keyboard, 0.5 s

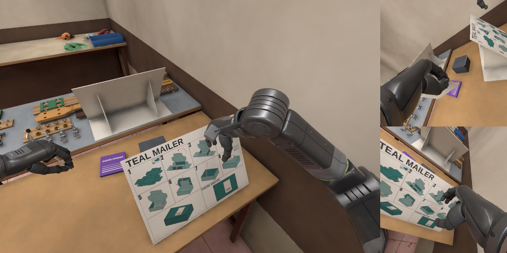R 81 398 359, 0 100 -1, -43 1 90, 52, tips 15 13 124, 24 80 125, 6 80 125, -10 40 66, -21 39 59. L -358 431 325, 19 93 32, -50 37 -79, 0, tips 16 -43 123, 24 -53 125, 7 -53 125, -10 -43 56, -22 -42 50. Base. Head -10 40. Camera 1453, 0 65 76, 100 0 0

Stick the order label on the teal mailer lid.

R> a2 r1 s1 L> a2 s1 middle -1 1 -1 B -72 82 4.6
